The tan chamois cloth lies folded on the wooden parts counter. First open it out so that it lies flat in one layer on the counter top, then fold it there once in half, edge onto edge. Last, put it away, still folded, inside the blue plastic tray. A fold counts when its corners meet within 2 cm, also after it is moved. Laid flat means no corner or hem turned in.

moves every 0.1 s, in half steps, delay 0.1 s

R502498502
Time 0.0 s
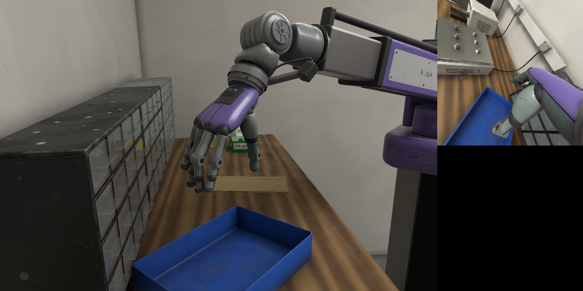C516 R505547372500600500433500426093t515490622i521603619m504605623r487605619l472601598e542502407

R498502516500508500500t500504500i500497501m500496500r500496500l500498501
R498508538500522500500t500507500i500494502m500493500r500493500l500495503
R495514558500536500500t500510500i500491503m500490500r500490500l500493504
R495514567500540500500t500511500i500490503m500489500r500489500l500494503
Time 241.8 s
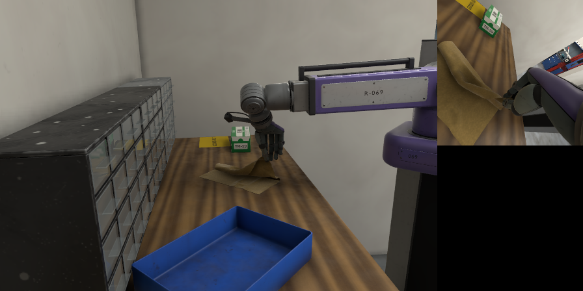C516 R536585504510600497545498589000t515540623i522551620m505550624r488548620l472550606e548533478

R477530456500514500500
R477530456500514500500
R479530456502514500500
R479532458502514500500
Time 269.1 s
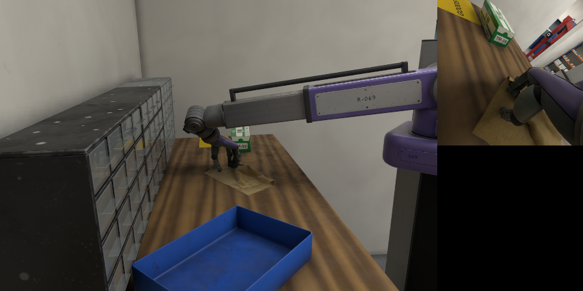C516 R503602537506600503577494564036t515522622i521573623m504573623r488573620l473574607e506550508

R505504503500500500500t500482500i500511500m500511500r500511500l500511498
R507502504t501477500i500511500m500512500r500511500l499511497
R505502503500500502500t501475499i500511499m500512500r500511500l499510497
R505504503t501475497i500511498m500512500r500510500l499509496
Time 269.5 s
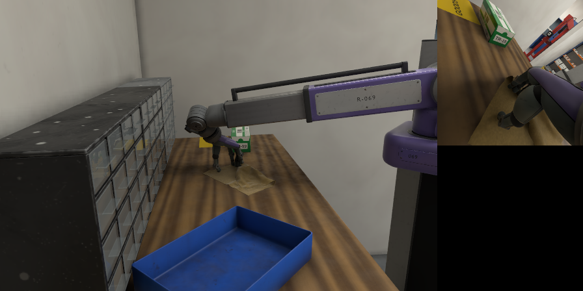C516 R505602538505600502577495564063t515509621i521587623m504586623r488587620l473586605e507550509

R505504503t501478496i500511498m500511500r500511500l500508497
R506502501498500500500t501482496i500509498m500510500r500508500l500508496
R506500501t501491498i500506498m500508499l500506497
R505498503t499507503m500504500r500504499
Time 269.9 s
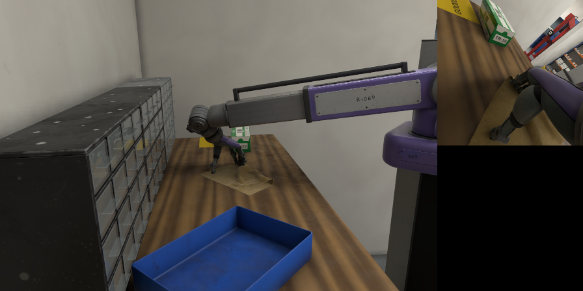C516 R505603539504600502577496564093t516481618i521599620m504600623r488600620l472597601e508550510

R507498506t499513505
R507498506500500502500t499512504
R507500504t500509502r500501500
R507500504t500507501
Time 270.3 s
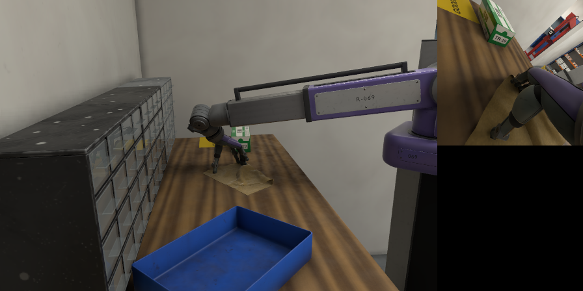C516 R506603539503600501577497564093t515486621i521602619m504604623r488603619l472600599e509549511

R507500504500500500500t500507502i500498501m500499500r500498500l500498501
R507502504t500509502i500496501m500498500r500494500l500496502
R507502504500500500500t500506501
R507502506t500505501i500499500
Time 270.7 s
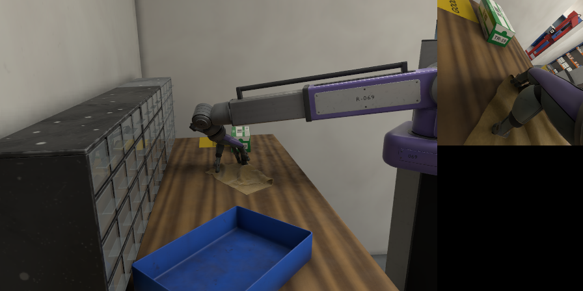C516 R507602540502600500577498564093t515491622i521601620m504603623r488601619l472599600e511549512

R505502505500500500500t500503501
R505502503t501502501m500501500
R505500503500500500500t501502500i500501500
R505500503t501506500i500497501m500496500r500498500l500498501
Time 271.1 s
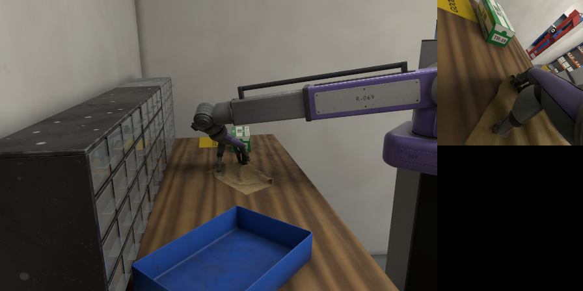C516 R508603541502600499577499564093t514492622i521599620m504602623r488598619l472597601e512549513

R505500503t501508500i500496501r500495500l500496502
hold
Rt500504501
Rt500505500i500497501m500496500r500496500l500497501
